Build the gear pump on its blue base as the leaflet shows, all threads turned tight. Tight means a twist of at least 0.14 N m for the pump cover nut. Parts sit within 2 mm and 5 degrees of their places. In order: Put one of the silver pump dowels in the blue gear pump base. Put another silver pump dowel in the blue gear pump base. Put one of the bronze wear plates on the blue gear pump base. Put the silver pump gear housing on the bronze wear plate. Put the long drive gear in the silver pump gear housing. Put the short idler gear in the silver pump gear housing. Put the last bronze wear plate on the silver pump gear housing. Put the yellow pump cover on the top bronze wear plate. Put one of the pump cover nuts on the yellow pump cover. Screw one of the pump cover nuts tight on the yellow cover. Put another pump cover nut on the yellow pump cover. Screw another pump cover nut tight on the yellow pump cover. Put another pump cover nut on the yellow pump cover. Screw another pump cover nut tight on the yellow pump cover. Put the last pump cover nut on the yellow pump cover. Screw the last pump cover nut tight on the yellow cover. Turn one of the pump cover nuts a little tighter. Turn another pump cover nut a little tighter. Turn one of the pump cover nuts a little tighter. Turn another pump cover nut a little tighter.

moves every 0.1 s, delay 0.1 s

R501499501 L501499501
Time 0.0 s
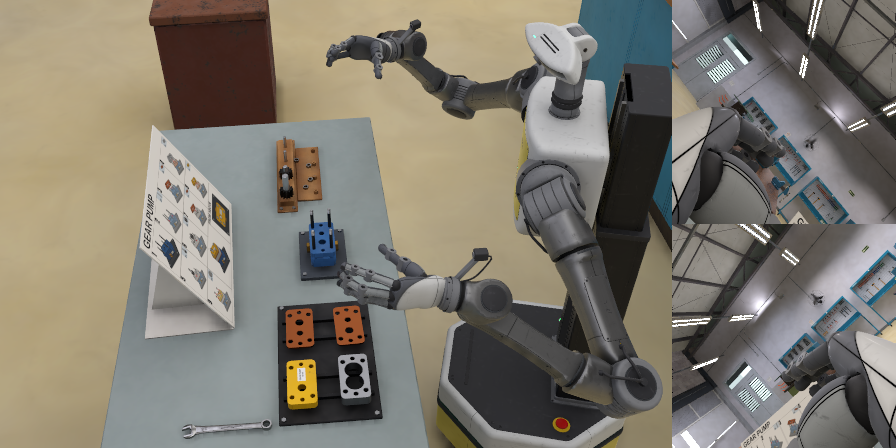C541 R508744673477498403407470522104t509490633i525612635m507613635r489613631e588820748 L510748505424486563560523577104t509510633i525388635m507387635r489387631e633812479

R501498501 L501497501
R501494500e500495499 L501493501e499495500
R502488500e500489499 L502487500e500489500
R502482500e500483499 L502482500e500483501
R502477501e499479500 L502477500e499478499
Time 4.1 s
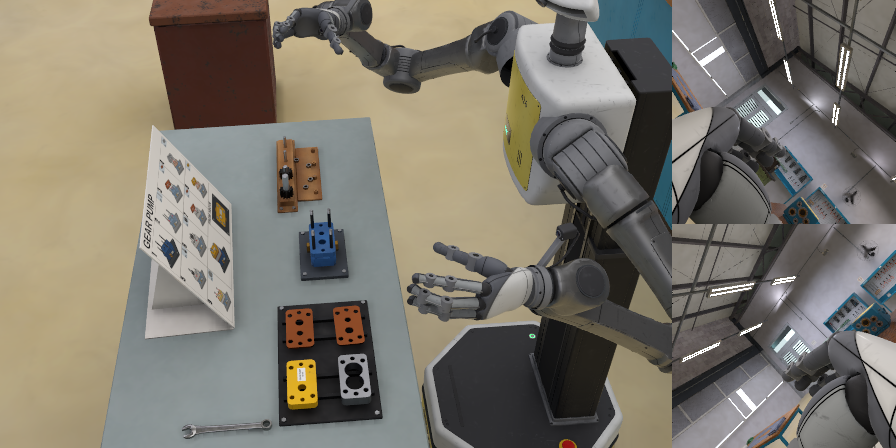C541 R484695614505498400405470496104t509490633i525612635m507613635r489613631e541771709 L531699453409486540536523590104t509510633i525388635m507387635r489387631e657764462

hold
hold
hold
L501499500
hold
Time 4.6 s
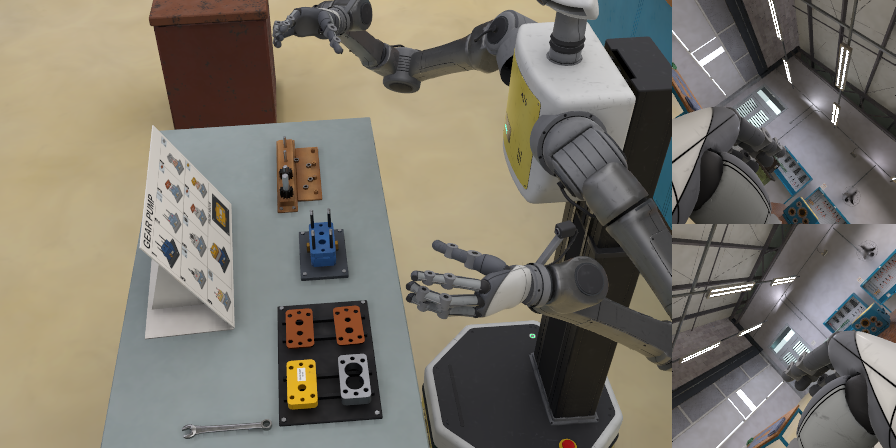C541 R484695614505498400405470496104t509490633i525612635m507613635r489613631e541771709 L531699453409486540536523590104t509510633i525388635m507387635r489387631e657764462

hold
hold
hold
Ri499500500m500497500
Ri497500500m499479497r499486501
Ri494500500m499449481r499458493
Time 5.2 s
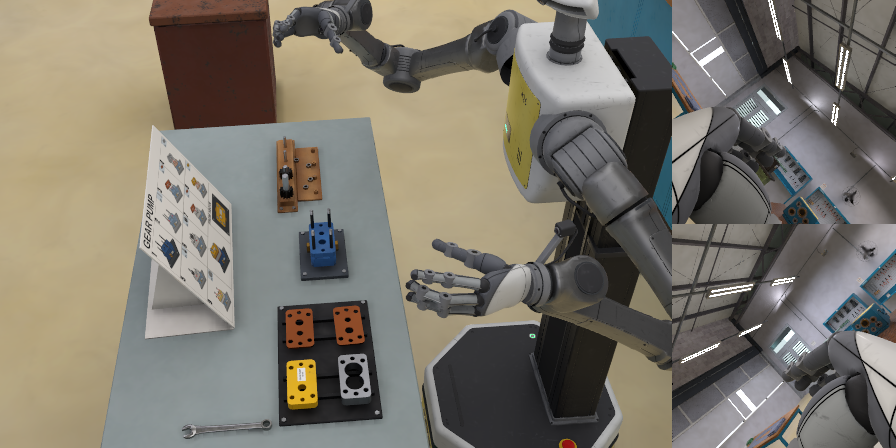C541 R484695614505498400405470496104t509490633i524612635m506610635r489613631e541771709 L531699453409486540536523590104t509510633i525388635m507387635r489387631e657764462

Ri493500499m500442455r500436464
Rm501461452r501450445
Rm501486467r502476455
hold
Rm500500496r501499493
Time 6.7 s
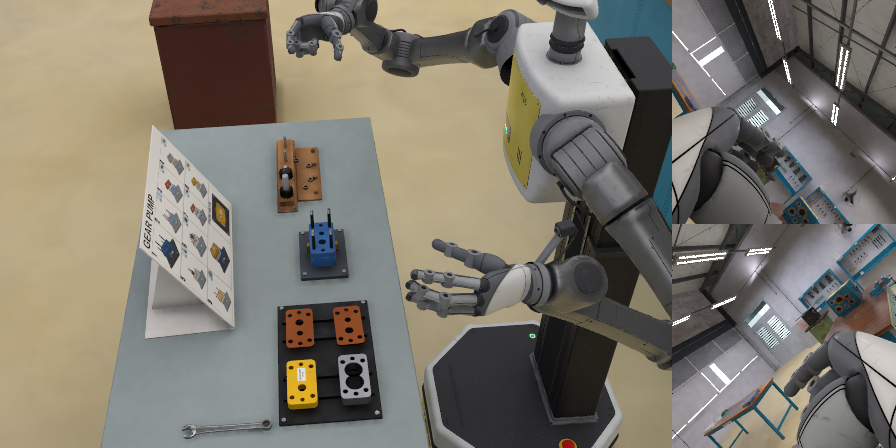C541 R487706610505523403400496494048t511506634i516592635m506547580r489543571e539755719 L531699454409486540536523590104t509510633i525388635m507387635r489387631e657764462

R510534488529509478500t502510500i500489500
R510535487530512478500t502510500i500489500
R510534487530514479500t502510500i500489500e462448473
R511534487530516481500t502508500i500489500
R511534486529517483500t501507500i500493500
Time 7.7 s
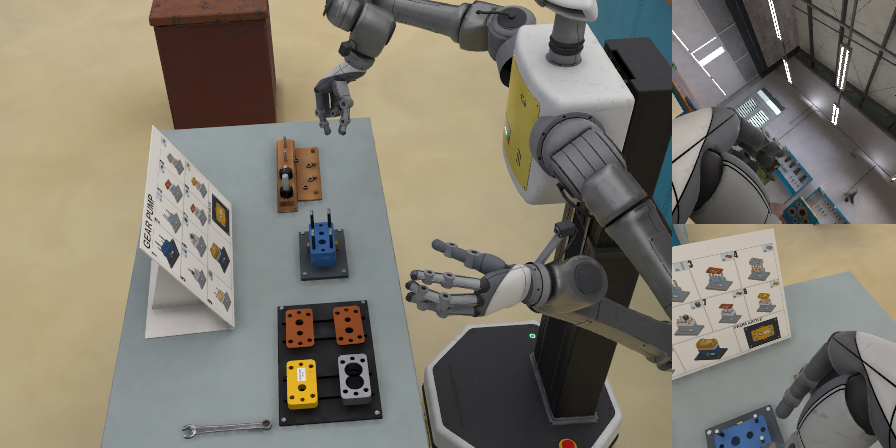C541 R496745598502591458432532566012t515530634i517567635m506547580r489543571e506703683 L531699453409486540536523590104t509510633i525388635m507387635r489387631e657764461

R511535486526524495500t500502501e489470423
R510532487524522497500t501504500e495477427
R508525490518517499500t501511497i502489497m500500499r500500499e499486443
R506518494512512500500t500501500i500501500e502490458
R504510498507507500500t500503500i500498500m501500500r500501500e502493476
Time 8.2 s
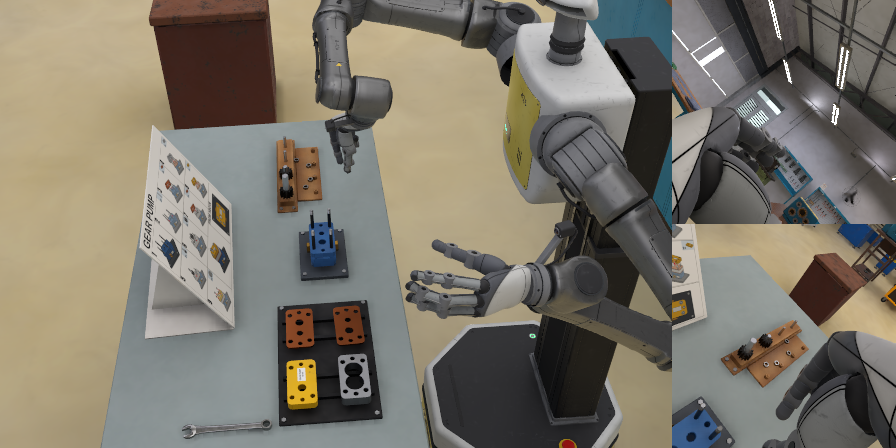C541 R500762593500600498466502594003t516536633i517563634m507547579r489543570e503693651 L531699453409486540536523590104t509510633i525388635m507387635r489387631e657764462

Rt499497501i499506501m500500501r500500501
Rr500500501
hold
hold
hold
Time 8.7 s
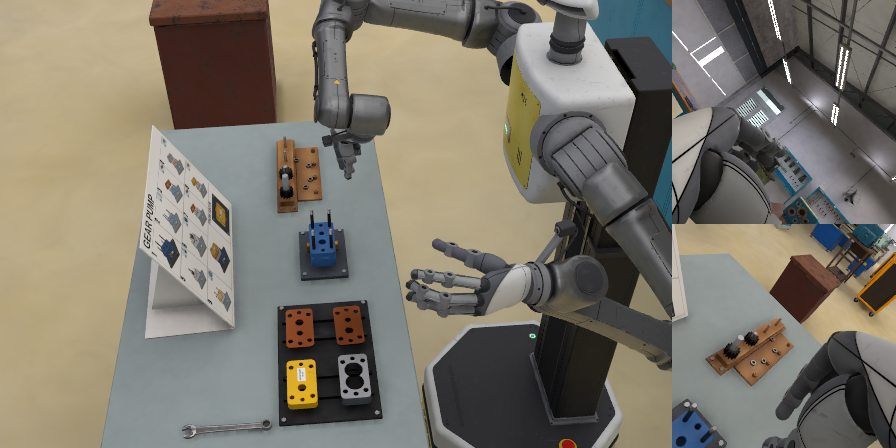C541 R500763593500600500469500595009t516533634i517568635m507547580r489543571e503692649 L531699453409486540536523590104t509510633i525388635m507387635r489387631e657764462

R502499501
hold
hold
hold
R499507506e501496501
R496517512500501500500e501494504
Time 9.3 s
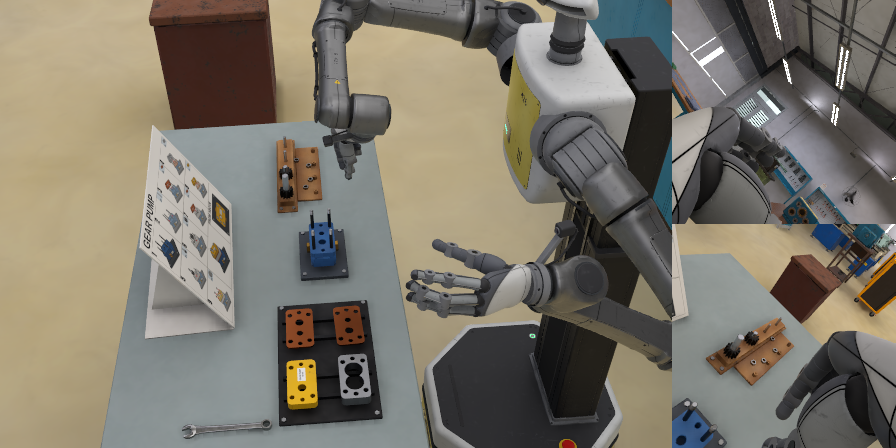C541 R500764593500600500468500595009t516533634i517568635m507547580r489543571e503691649 L531699453409486540536523590104t509510633i525388635m507387635r489387631e657764462

R492529520500502500500e502492505
R488538525499502500500e502492506
R485543531499503500500e499503512
R483541535500503500500
R479533543500504500500
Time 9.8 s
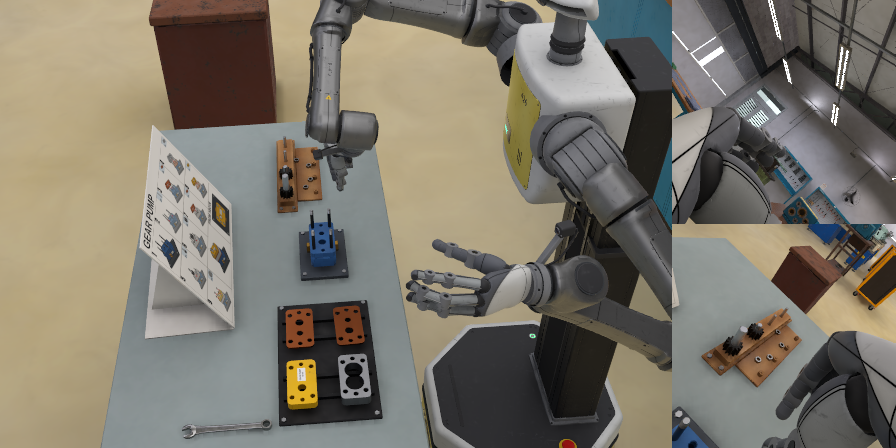C541 R493785609500600500473500596009t516533634i517569635m507547580r489543571e503692655 L531699453409486540536523590104t509510633i525388635m507387635r489387631e657763462

R475522549499504500500
R474512554499505500500
R473506555500505501500
R473504554500505501500
R472504554500505500500
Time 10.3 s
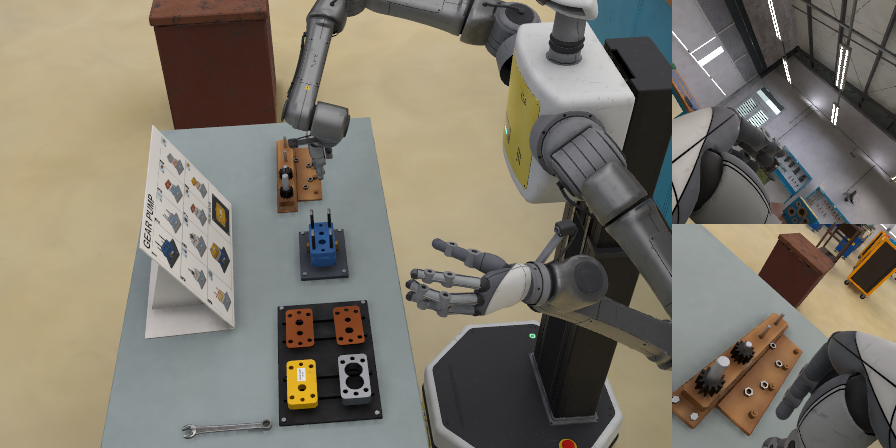C541 R481791633500600499481501598009t516533634i517569635m507547580r489543571e506695677 L531699453409486540536523590104t509510633i525388635m507387635r489387631e657763462

R472504555500505500500
R472504555500505501500
R473504555500505501500
R474505553500505501500
R477506547500505500500
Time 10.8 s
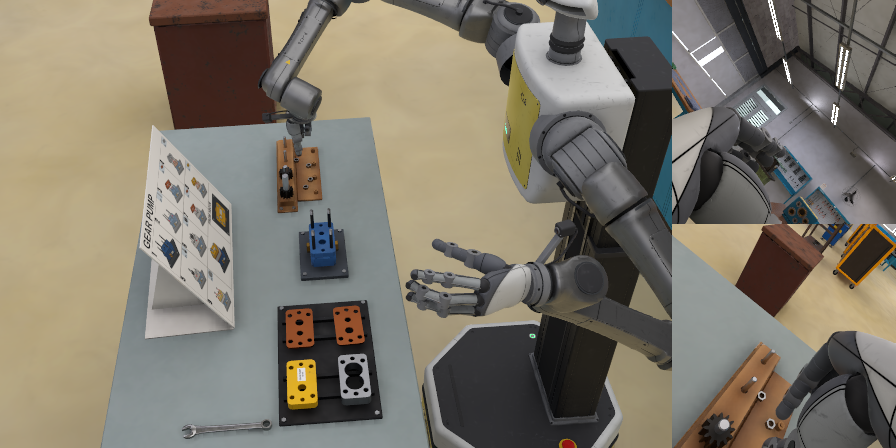C541 R467793662501600498490502599009t516533634i517569635m507547580r489543571e512696694 L531699453409486540536523590104t509510633i525388635m507387635r489387631e657763462

R481508537500504500500
R489513522500502501500
R496516510
R500511502
R501503500
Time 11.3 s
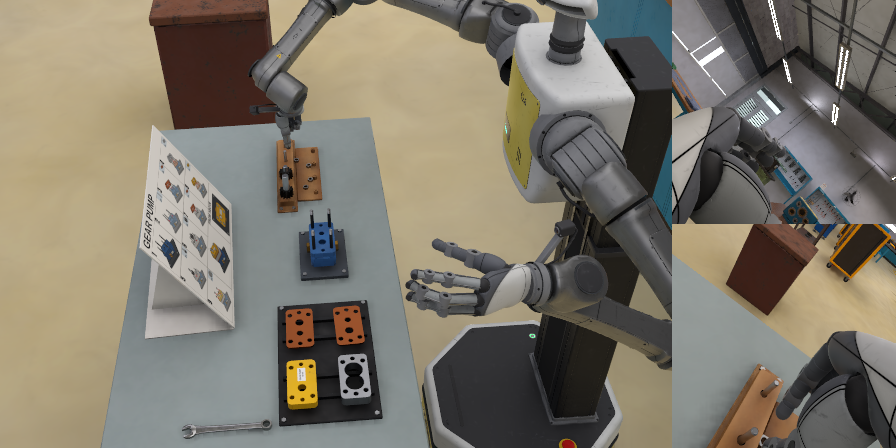C541 R462800673501600498493502600009t516533634i517569635m507547580r489543571e514701698 L531699453409486540536523590104t509510633i525388635m507387635r489387631e657764462

hold
hold
R497506501
R494513502
R494515502
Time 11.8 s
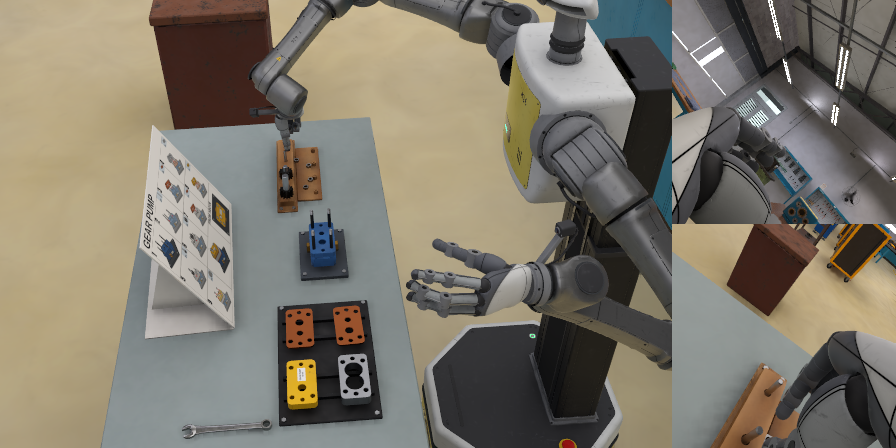C541 R461802673500600498493502600009t516533634i517569635m507547580r489543571e513703697 L531699453409486540536523590104t509510633i525388635m507387635r489387631e657764462

R497513501
R500512501
R502511501
R501506501
hold
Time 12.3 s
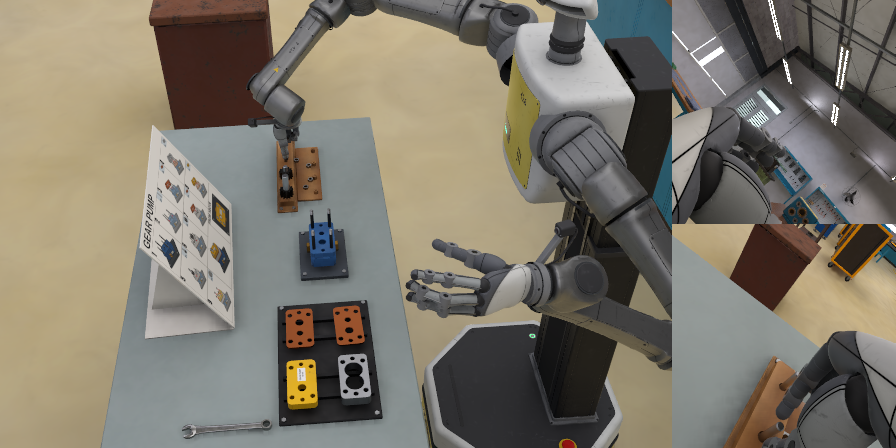C541 R460808673500600498493502600009t516533634i517569635m507547580r489543571e511707695 L531699453409486540536523590104t509510633i525388635m507387635r489387631e657764462

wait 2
Rt501503500i500499500
Rt501504500i500497500
Rt501504500
Rt501504500
Ri500497501
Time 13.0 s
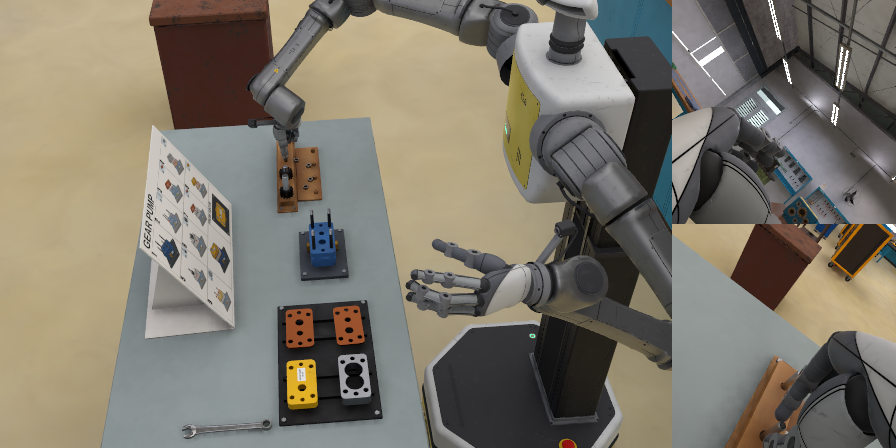C541 R459808673500600498493502600003t516538634i517566635m507547580r489543571e511707695 L531699453409486540536523590104t509510633i525388635m507387635r489387631e657764462

Rt500503501
Rt500503500i500496500
R501500501t501504500i501494500
Rt501505500i501494500
Rt500503499i500497499
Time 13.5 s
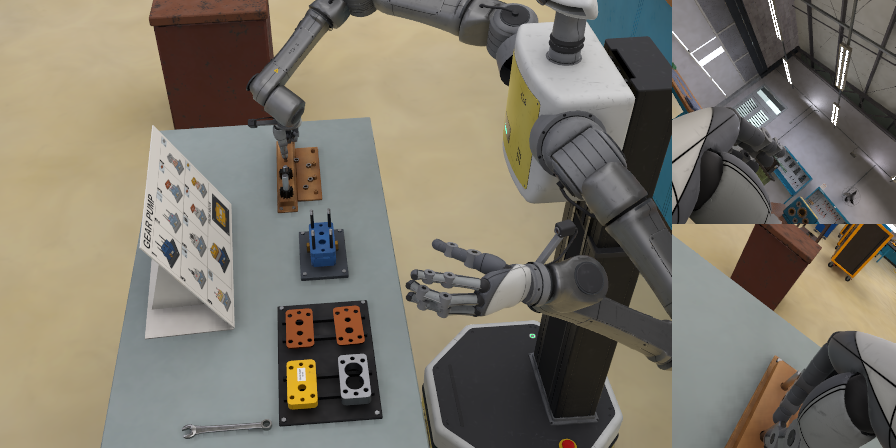C541 R459808673500600498493502600000t517541635i517562637m507547580r489543571e511707695 L531699453409486540536523590104t509510633i525388635m507387635r489387631e657764462

Rt501507497i501493497m500500497r500501497
Rt501508497r500500497
Rt501509497i502491497m500500496r500500497
Rt501509498m500500497r500500497
R501498501t501508498m500500497r500500497
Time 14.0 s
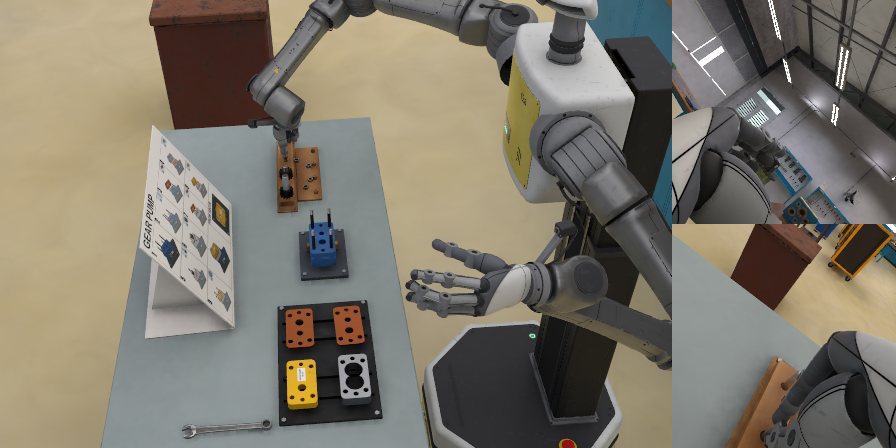C541 R459808673500600498493502600000t517542634i518561636m507547576r489544567e511707695 L531699453409486540536523590104t509510633i525388635m507387635r489387631e657764462

R501495501t501508498m500500497r500500497
R501491501m500500497r500501497
R501488501
R501486501m500500497r500501498
R501485501
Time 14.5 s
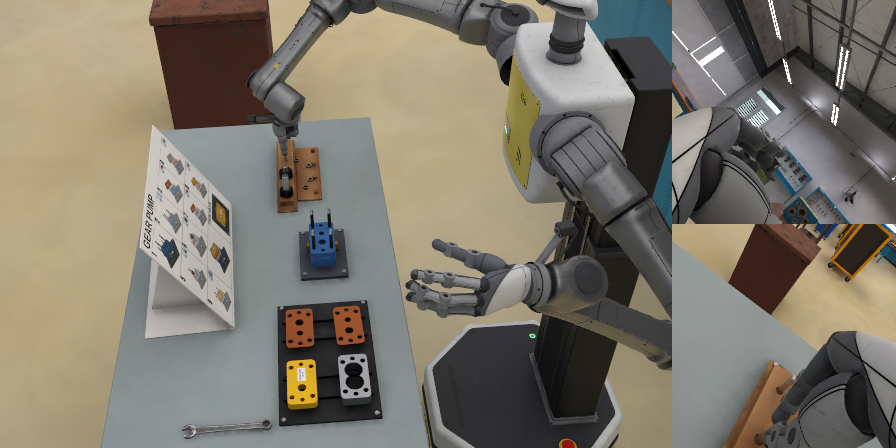C541 R460803673500600498493502600000t517542635i518561636m507547571r489545563e512704696 L531699453409486540536523590104t509510633i525388635m507387635r489387631e657764462

R501488501
hold
R501498500
hold
hold
R501488501
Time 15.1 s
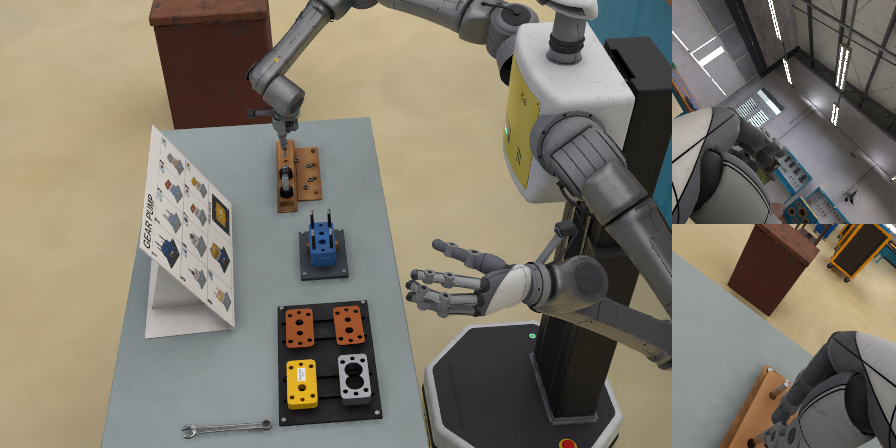C541 R460801673500600498493502600000t517542635i518561636m507547570r489545562e513702697 L531699453409486540536523590104t509510633i525388635m507387635r489387631e657764462

R502477499
R506470488
R512473474
R517482461
R520492453501500499500
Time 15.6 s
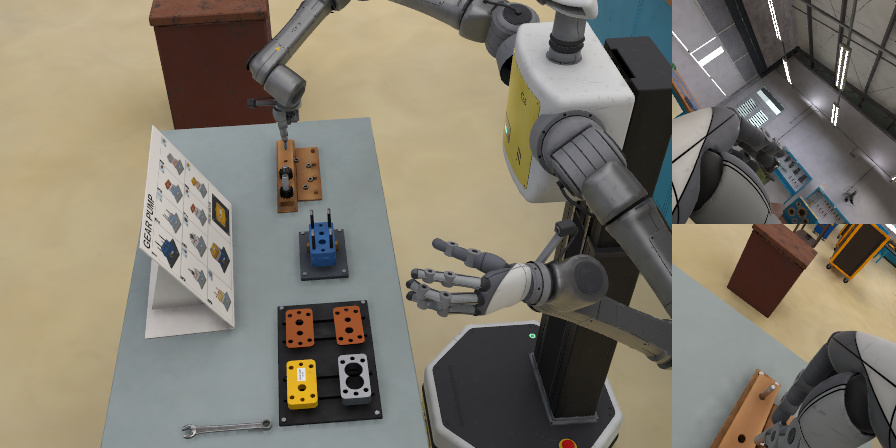C541 R463789663500600498493502600000t517542635i518561636m507547570r489545562e513696694 L531699453409486540536523590104t509510633i525388635m507387635r489387631e657764462

R522497450
R522497449
R523497449
R523498450
R523498450500500499500e489504458
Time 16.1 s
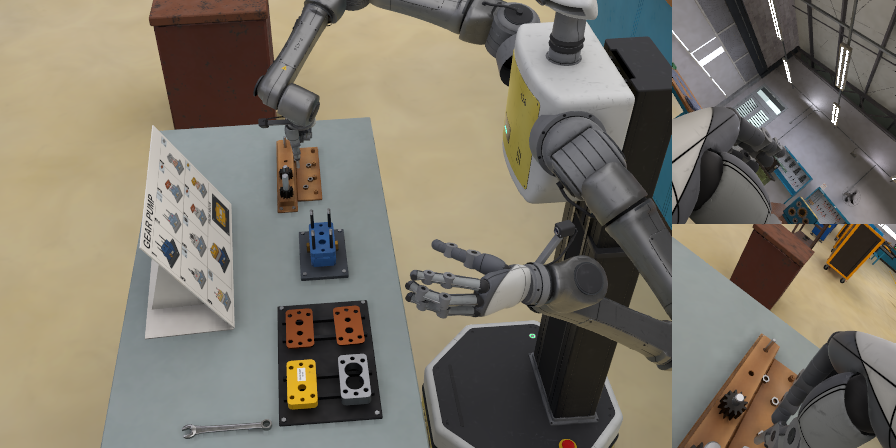C541 R472788639500600499493501600000t517542635i518561636m507547570r489545562e506697678 L531699453409486540536523590104t509510633i525388635m507387635r489387631e657764462

R523498450501500499500e491502456
R522497449
R521497450
R517497452
R514499454
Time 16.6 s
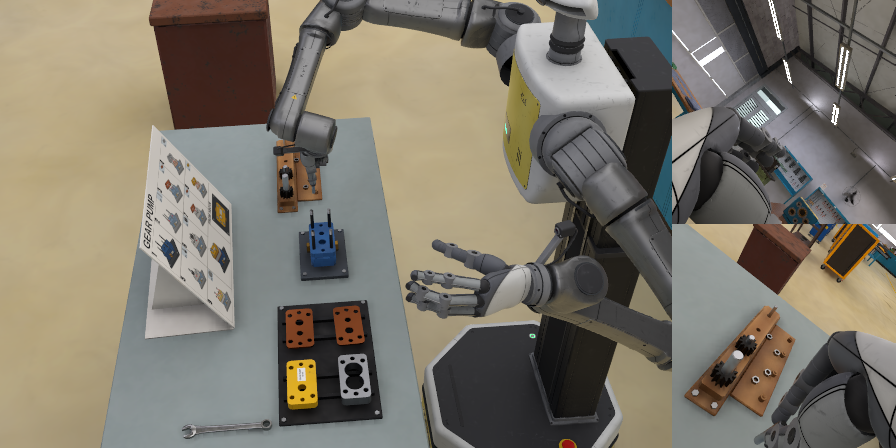C541 R482787612501600501493499600000t517542635i518561636m507547570r489545562e502699655 L531699453409486540536523590104t509510633i525388635m507387635r489387631e657764462

R510499454500500499500
R508499455e505499450
R506499455500500500500e508496450
R506499456
R506502459
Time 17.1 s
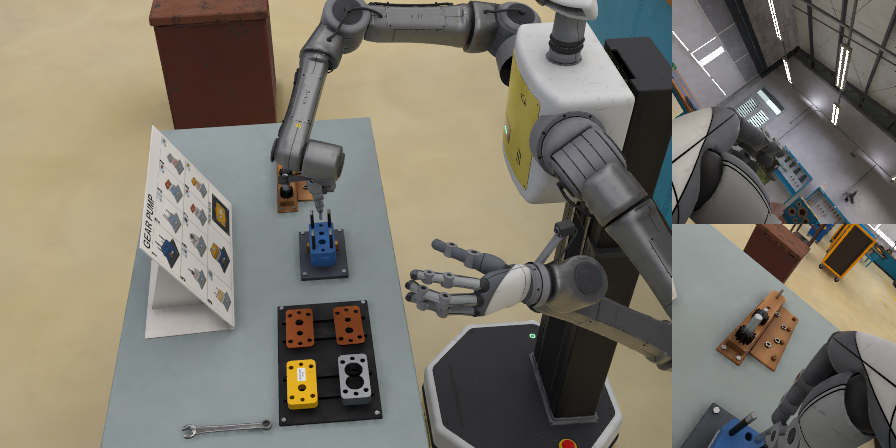C541 R485787587502600502494498600000t517542635i518561636m507547570r489545562e503700631 L531699453409486540536523590104t509510633i525388635m507387635r489387631e657764462

R505506464500500500500t503508497m500501499r500501499
R503513478t503508497
R502517492t503508498
R501513500t503508498
Rt503508498i500492497
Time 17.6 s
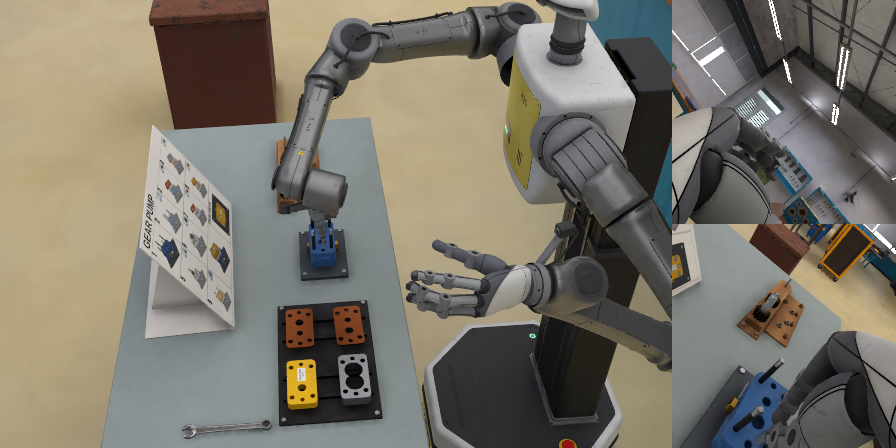C541 R486793574502600502494498600000t517542635i518561636m507548570r489546561e505707621 L531699453409486540536523590104t509510633i525388635m507387635r489387631e657764462

Rt503508497
Rt503508498
R501499501t503508498
R500501502499500501500t503508498
R500504503t503508498
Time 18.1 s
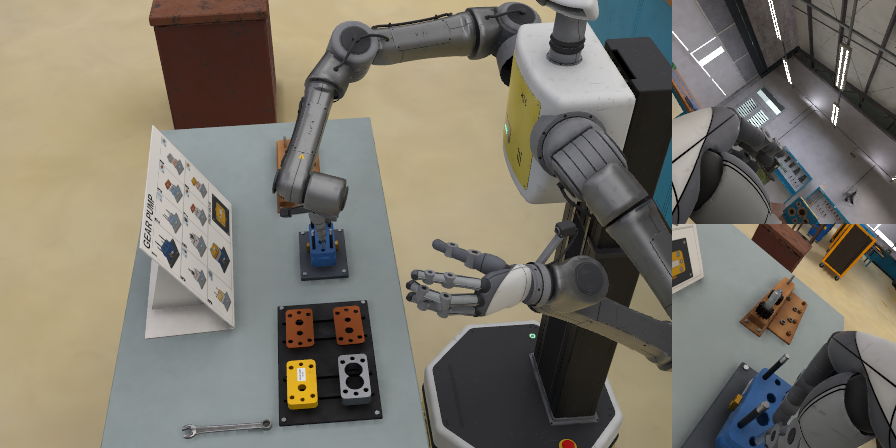C541 R486793574502600502494498600000t517542635i517561636m507548570r489546561e505707621 L531699453409486540536523590104t509510633i525388635m507387635r489387631e657764462

R501504502t503508498
R501504501499500500500t503508498
R501505501t503508497
R501506501t503508497
R501506501t503508498
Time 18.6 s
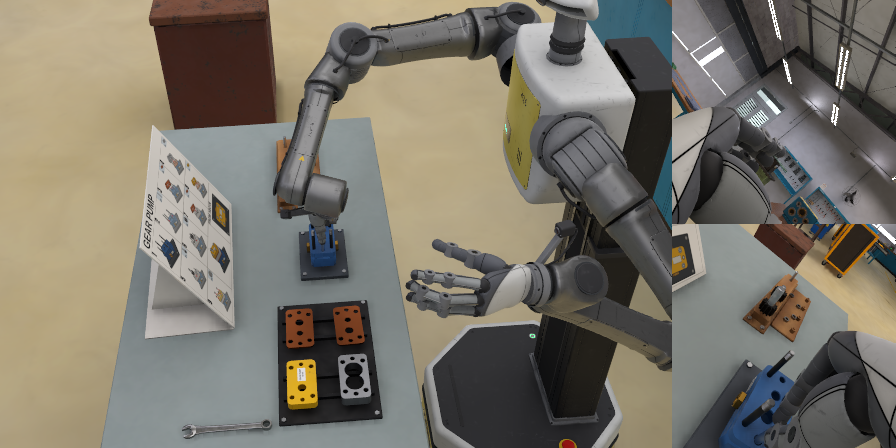C541 R486797574501600501494500600000t517542634i517561636m507548570r489546561e505709621 L531699453409486540536523590104t509510633i525388635m507387635r489387631e657764462

R501504501t503508498
R501502502t503508498
Rt503508498
Rt503508498
Rt503508498
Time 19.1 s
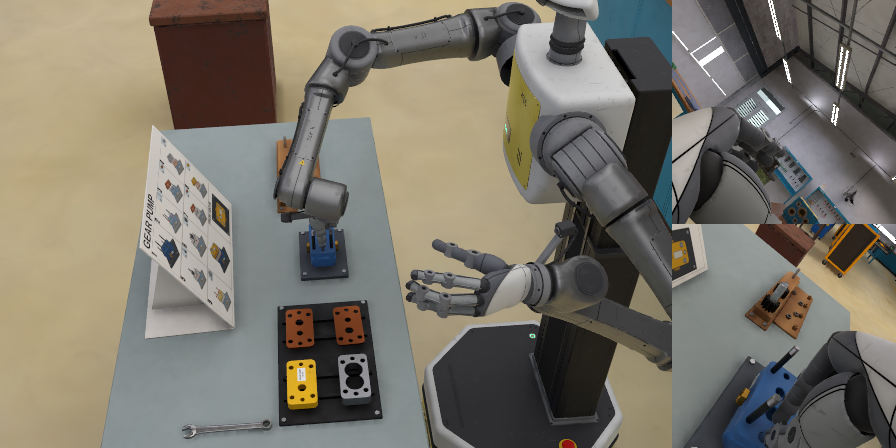C541 R486798575501600501494500600000t517542635i517561636m507548570r489546561e505709621 L531699453409486540536523590104t509510633i525388635m507387635r489387631e657764462

Rt503508497
Rt503508497
Rt503508497
Rt503508498
Rt503508498
Rt503508498
Rt503508498
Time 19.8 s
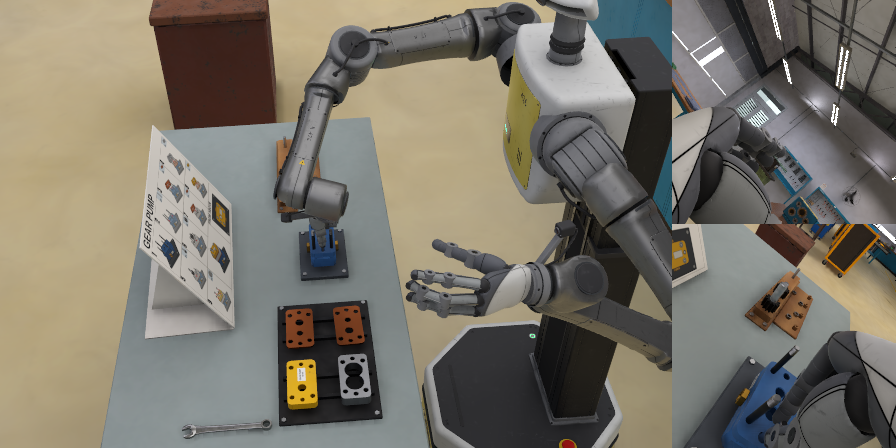C541 R486798575501600501494500600000t517542635i517561636m507548570r489546561e505709621 L531699453409486540536523590104t509510633i525388635m507387635r489387631e657764462

Rt503508498
Rt502504499i501496499
Rt500500499i500499500
Rt500499500i500501500
hold
Rt500499500i500501500
Ri500502500
Rt499495500i499505500m500500501
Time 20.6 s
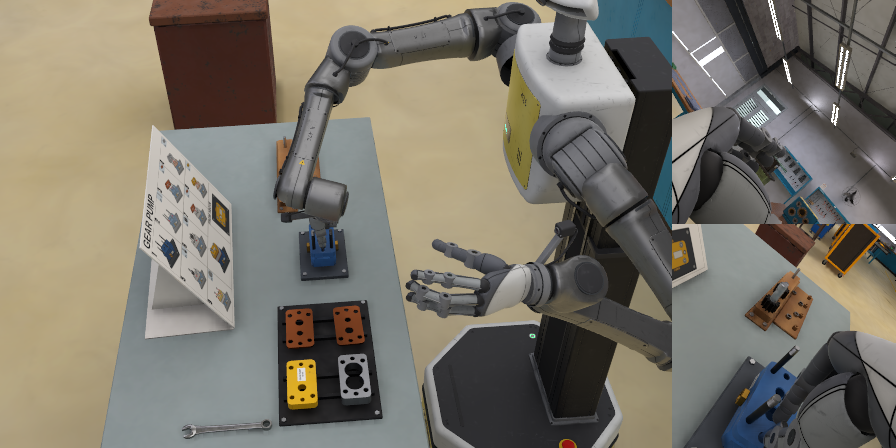C541 R486798575501600501494500600000t517540635i517563636m507548570r489546561e505709621 L531699453409486540536523590104t509510633i525388635m507387635r489387631e657764462

Rt499493500i499506500m500499505r500498505
Ri499504500m500500505r500498507
Ri500501500m500499507r500498507
Rm500499505r500499505
Rm500499504r500500503
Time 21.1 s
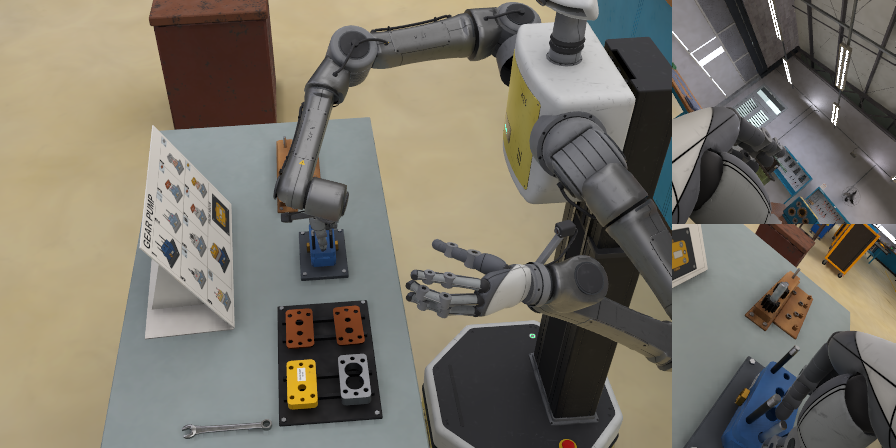C541 R486798575501600501494500600009t516533635i517568636m507547578r489543569e505709621 L531699453409486540536523590104t509510633i525388635m507387635r489387631e657764462

R501497502m500500502
R501492502m500500502
R500489501t500501500
R501489501
R501487502t500499500i500501500
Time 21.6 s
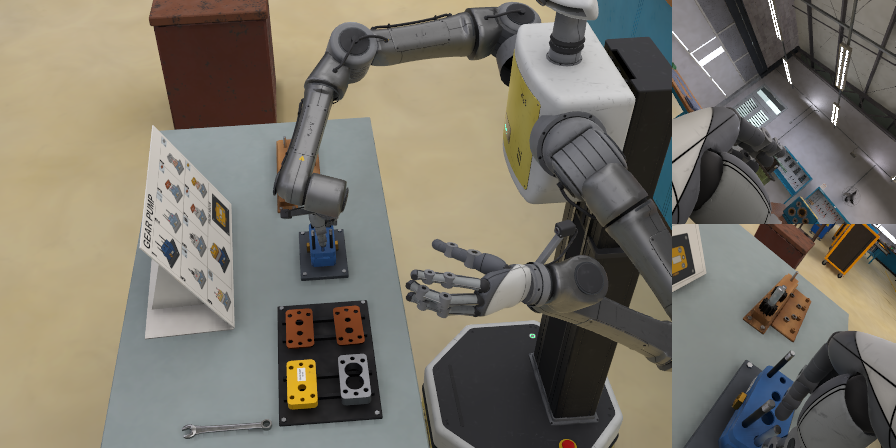C541 R486795575501600501494500600008t516534635i517568636m507547580r489544571e505707622 L531699453409486540536523590104t509510633i525388635m507387635r489387631e657764462

R500481505
R496481517
R491488537
R487496554
R485499562
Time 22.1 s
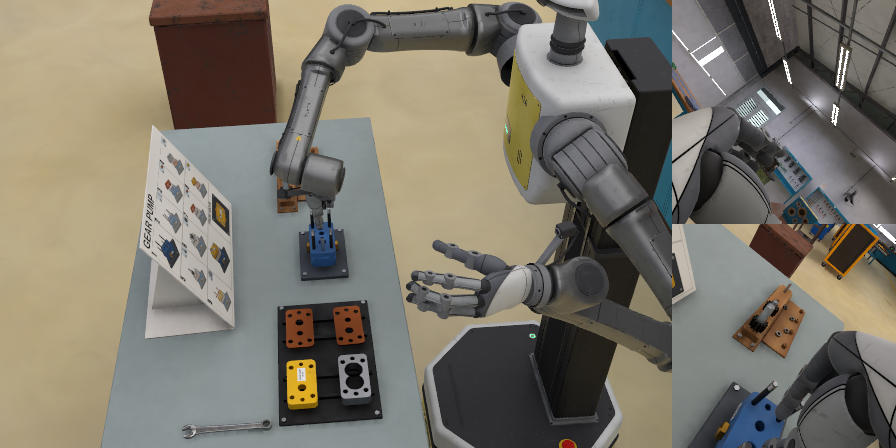C541 R483788588501600500494500600010t515532635i517569636m507547580r489544571e503700635 L531699453409486540536523590104t509510633i525388635m507387635r489387631e657764462

R484500564500500500500
R485500563
R485501562500500500500
R485502562
R484503564
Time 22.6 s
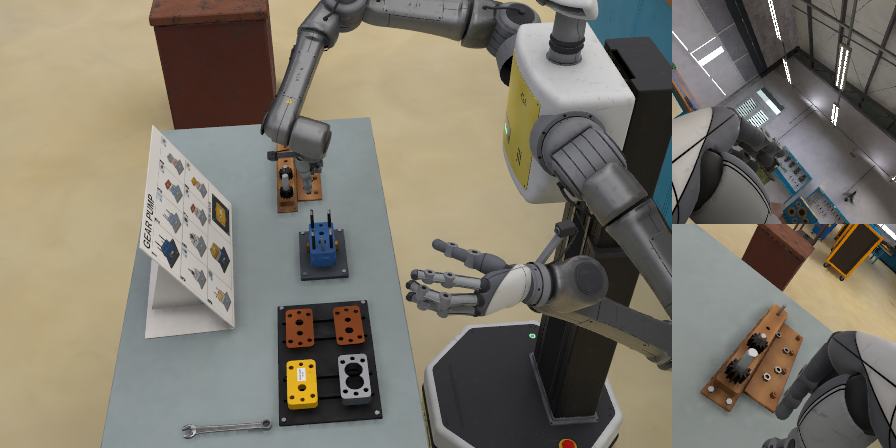C541 R475790623501600499493501600010t515532635i517569636m507547580r489544571e503696663 L531699453409486540536523590104t509510633i525388635m507387635r489387631e657764462

R484504564
R484504564e510496544
R485504563500500501500e512495542
R485503563e514496541
R485503563e515499539
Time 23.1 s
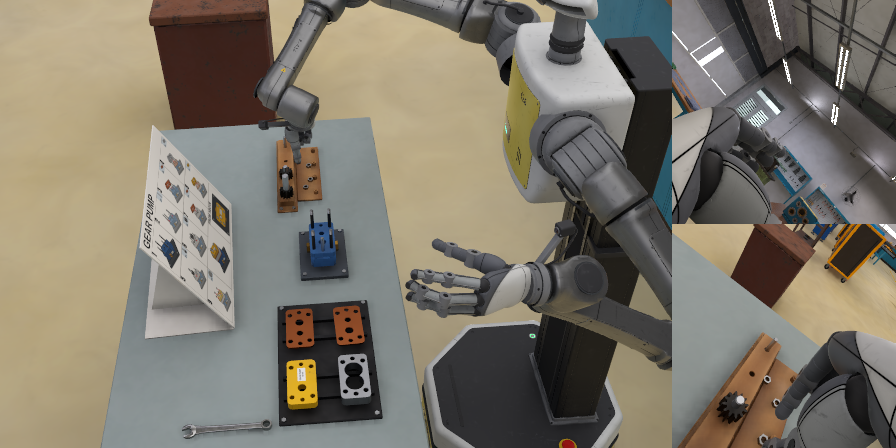C541 R468792653501600499493501600010t515532635i517569636m507547580r489544571e509694686 L531699453409486540536523590104t509510633i525388635m507387635r489387631e657763462

R485504563500501500500e516501537
R484504563e516501534
R486505559499500501500
R488506551
R492510537
